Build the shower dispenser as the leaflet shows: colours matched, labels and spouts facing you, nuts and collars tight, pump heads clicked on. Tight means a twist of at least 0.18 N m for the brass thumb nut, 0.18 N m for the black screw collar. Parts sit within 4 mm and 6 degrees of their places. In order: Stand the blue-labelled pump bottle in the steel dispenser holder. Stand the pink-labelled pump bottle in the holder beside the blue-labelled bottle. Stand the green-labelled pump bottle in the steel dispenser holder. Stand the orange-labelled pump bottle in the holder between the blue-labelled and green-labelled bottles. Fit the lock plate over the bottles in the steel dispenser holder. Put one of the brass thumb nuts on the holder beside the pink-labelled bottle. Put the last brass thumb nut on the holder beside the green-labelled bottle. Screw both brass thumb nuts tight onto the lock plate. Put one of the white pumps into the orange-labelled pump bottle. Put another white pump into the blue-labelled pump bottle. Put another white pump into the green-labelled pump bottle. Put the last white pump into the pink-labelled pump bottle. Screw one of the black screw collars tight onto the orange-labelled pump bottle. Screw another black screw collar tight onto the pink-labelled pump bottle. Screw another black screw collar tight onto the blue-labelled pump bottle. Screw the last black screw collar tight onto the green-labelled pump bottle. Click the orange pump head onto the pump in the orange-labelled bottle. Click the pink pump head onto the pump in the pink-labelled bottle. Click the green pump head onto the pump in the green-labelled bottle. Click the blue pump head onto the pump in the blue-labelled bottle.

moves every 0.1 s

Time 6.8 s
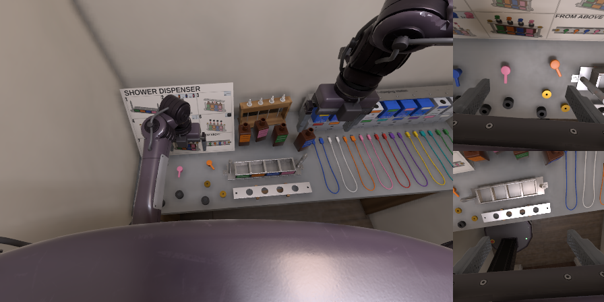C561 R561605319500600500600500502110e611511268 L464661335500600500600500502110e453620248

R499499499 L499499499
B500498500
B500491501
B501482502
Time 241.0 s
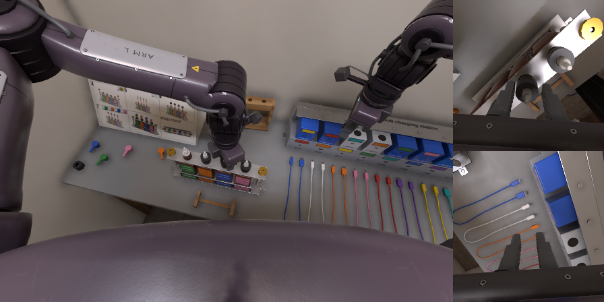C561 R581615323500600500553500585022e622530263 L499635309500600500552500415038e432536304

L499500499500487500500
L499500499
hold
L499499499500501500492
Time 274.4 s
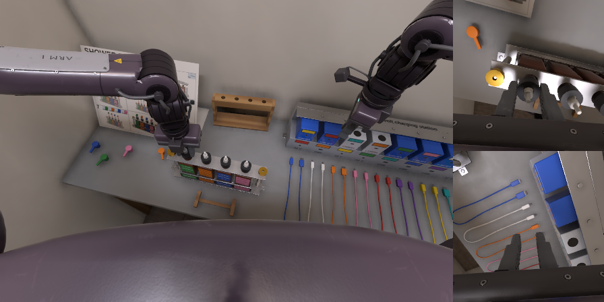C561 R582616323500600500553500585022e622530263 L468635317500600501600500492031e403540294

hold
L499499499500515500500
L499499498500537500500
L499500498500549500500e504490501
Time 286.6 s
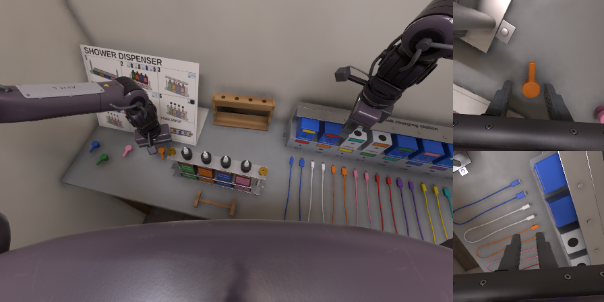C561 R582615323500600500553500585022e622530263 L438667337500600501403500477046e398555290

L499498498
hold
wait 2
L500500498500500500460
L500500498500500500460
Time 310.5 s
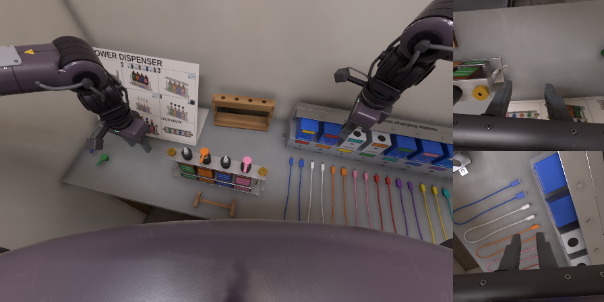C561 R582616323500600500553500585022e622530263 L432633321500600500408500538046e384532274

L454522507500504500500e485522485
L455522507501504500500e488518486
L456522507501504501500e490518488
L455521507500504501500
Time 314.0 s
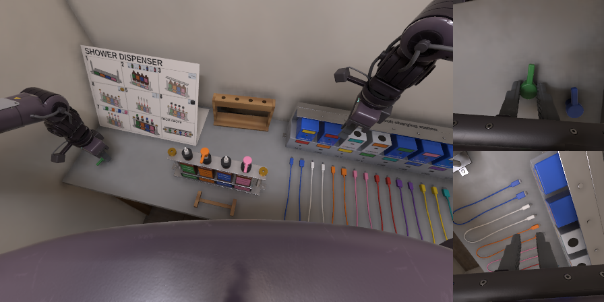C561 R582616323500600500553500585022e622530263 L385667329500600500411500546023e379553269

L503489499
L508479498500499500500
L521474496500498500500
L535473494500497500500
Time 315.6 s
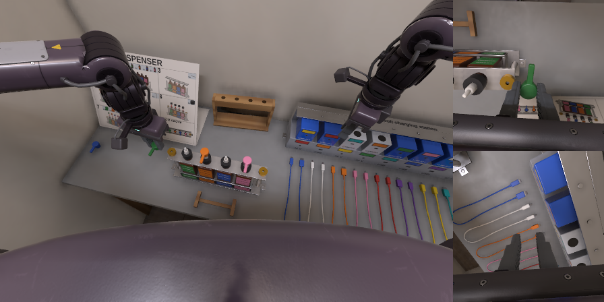C561 R582616323500600500553500585022e622530263 L449628320499600500404499528022e391533283

L543478492499496500500e530477520
L540480493499497499500e530480517
L531484495500498499500
L521490496
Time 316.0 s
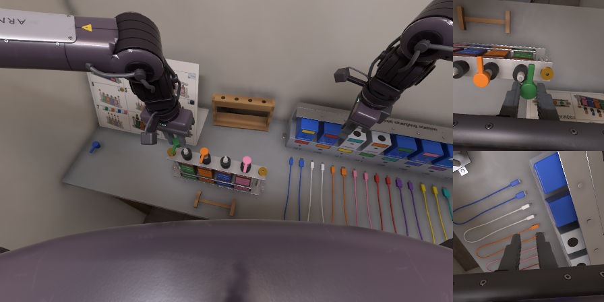C561 R582616323500600500553500585022e622530263 L466619317500600500403500524022e403525290

L509495497500499500500
hold
hold
L499500499
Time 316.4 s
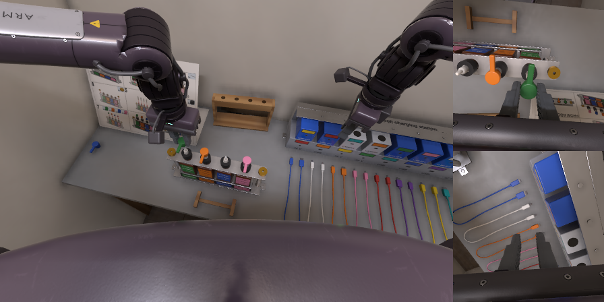C561 R582616323500600500553500585022e622530263 L469618317499600500403500523022e405524291

L499501499
L499509500500499499500
L498517501501497499500
L498517501
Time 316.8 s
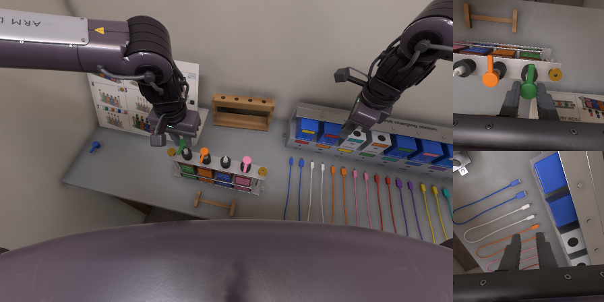C561 R582616323500600500553500585022e622530263 L469622317500600500402500521022e405527292

L499512499
L499506498
hold
hold
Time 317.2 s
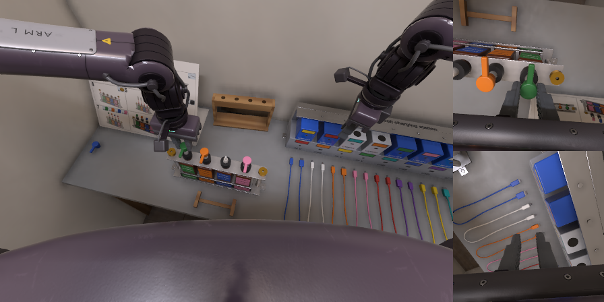C561 R582616323500600500553500585022e622530263 L469626317500600500402500521022e405528293

hold
hold
hold
L498500499
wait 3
L499502499
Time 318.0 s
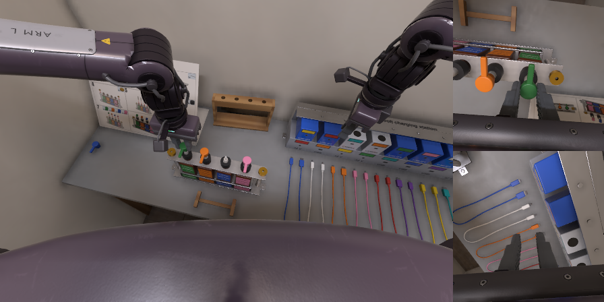C561 R582616323500600500553500585022e622530263 L469626317500600500402500521022e405528292

L499506499
L499508499
L499509499
L498513498
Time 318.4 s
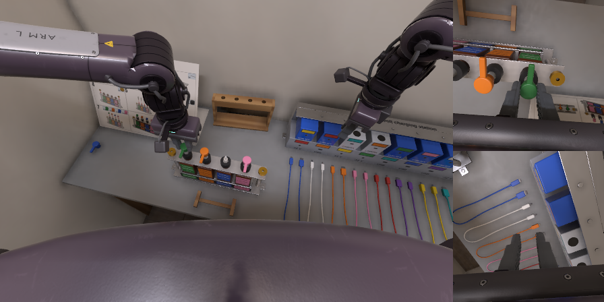C561 R582616323500600500553500585022e622530264 L469627318500600501402500521022e405529294

L498515499
L498516499
L498514498
L498506499
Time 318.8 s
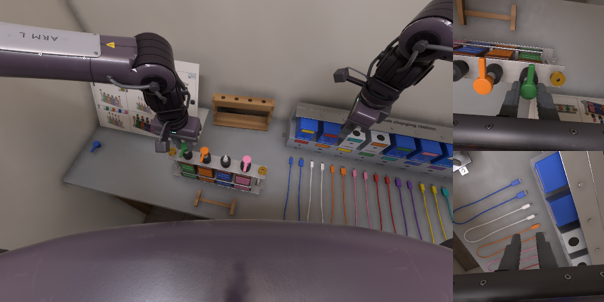C561 R582616324500600500553500585022e621530265 L469628319500600501402500521023e405530294

L498498499
L498496498
hold
hold
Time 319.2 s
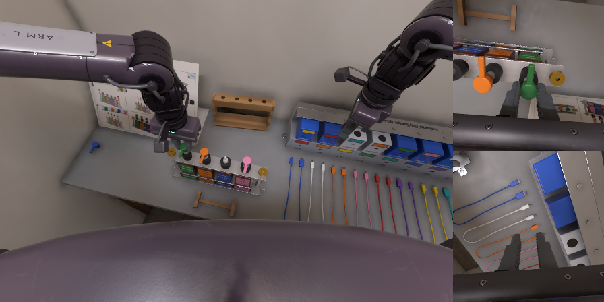C561 R582616323500600500553500585022e622530263 L469627317501600500402500520022e404529292

hold
hold
hold
L499499499500500500500
hold
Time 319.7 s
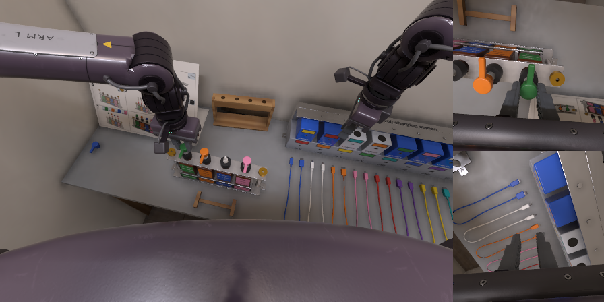C561 R582616323500600500553500585022e622530263 L469627317500600501402500520022e404530292

hold
hold
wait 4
L499500499500500500524
hold
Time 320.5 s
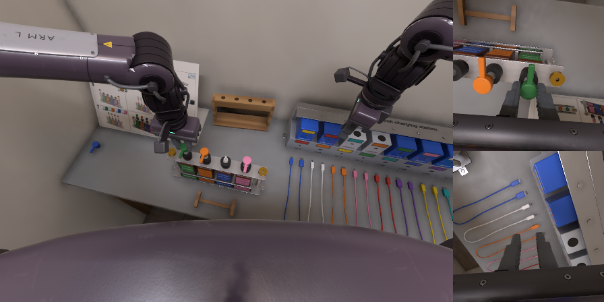C561 R582616323500600500553500585022e622530263 L469628317500600500402500520022e405530293

hold
hold
hold
hold
hold
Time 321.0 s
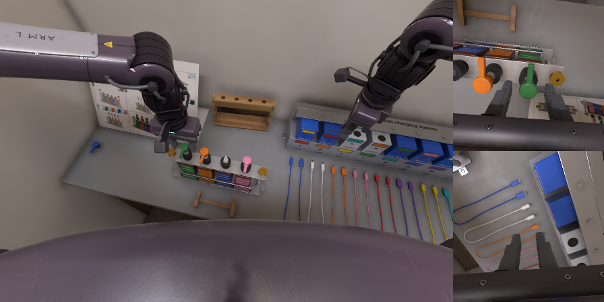C561 R582616323500600500553500585022e622530263 L469628317500600500402500520046e405530293

L499491499
L498479499
L487476502
L469480507e480490482
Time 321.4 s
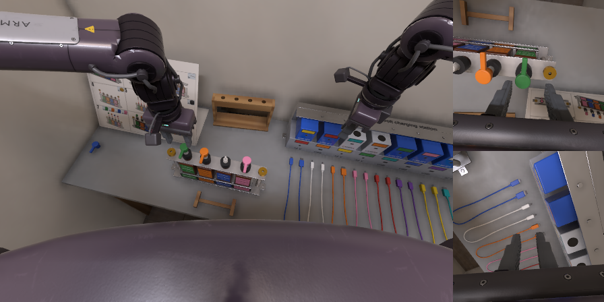C561 R582616323500600500553500585022e622530263 L464620318500600501402500520046e402527290

L457492511499503501500e479492481
L452506512498508502500e482499485
L452515512498512503500e487504490
L454520512497515503500
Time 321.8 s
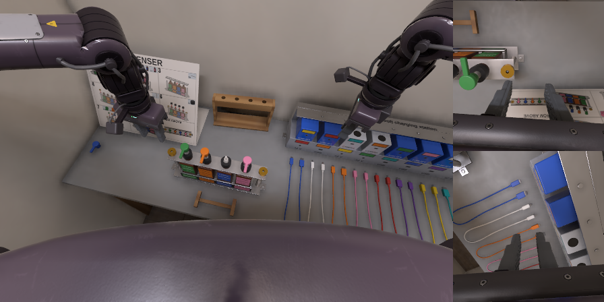C561 R582616323500600500553500585022e622530263 L444623324497600498406498534046e394526283

L455521512497516504500
L455521511497516504500
L455521510497516504500
L454522511497516503500
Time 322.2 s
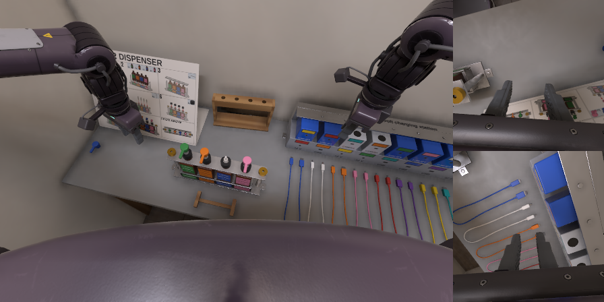C561 R582616323500600500553500585022e622530263 L424633329491599494417496556046e391529281

L454522511497516503500
L455521511496516503500e500516505
L455521511496516503500e501521507
L455521511496516503500e503521508
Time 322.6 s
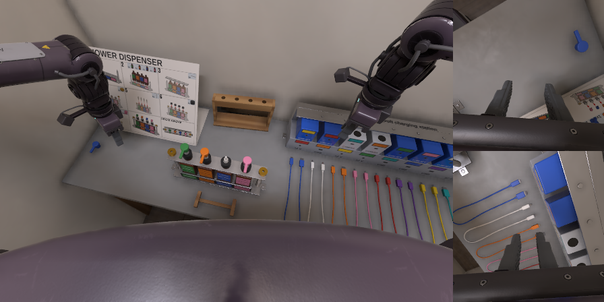C561 R582616323500600500553500585022e622530263 L403643335484598490433497575046e390536282

L455521511495516503500e507518510
L456521511495515502500e508521511
L457520512497511502500e508525510
L458521511499505501500e508526509
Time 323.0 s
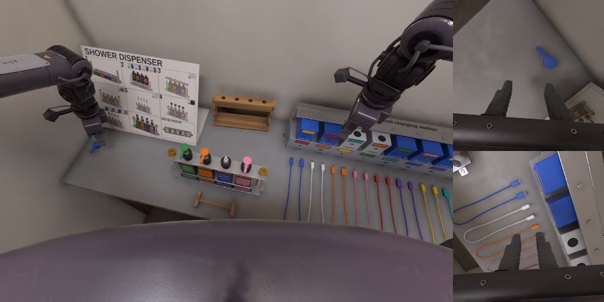C561 R582616323500600500553500585022e622530263 L383653340479597487449501586046e392545286

L465517509e509522509
L475511506e508518506
L486506503e506514504
L495502500
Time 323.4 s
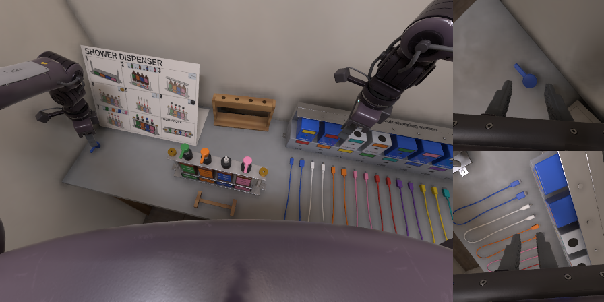C561 R582616323500600500553500585022e623530263 L374658343479597487449501586046e395553287

hold
hold
hold
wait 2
L502499498
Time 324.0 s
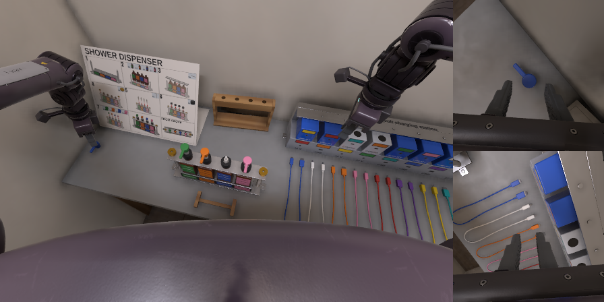C561 R582616323500600500553500585022e622530263 L374657343479597487449500586046e395553287

hold
L501499498
hold
hold
L499506499
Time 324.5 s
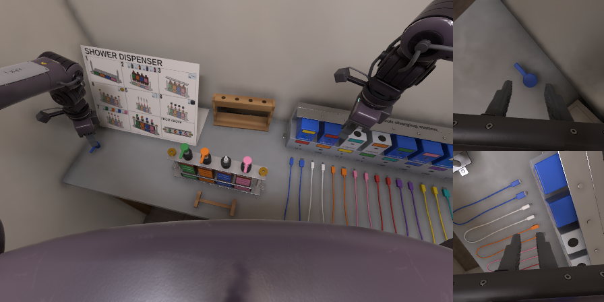C561 R582616323500600500553500585022e622530263 L374658343479597487449500586046e394553287

L498513499500499500500
L498516499
L499517499
L501514498
